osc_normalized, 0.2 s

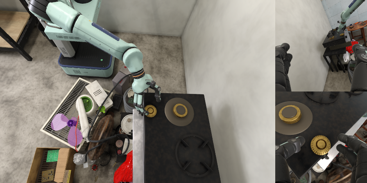R 627 -772 783, 43 -53 -73, -69 -71 11, 83, tips 0 -53 177, 15 52 178, -15 53 178. L 557 38 1011, 39 -92 -7, -86 -34 -38, 152, tips 0 92 177, 15 -91 178, -15 -91 178. Camera 533 -1012 1481, 2 41 -91, 100 5 5

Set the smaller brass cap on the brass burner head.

[-0.015, 0.000, -0.001, 0.000, 0.003, -0.006, -0.10, 0.000, 0.000, 0.000, 0.000, 0.000, 0.000, 0.000, 0.000, 0.000, 0.000, 0.000, 0.000, 0.000, 0.000, 0.000, -1.00, 0.000, 0.000, 0.000, 0.000, 0.000, 0.000, 0.000, 0.000, 0.000]
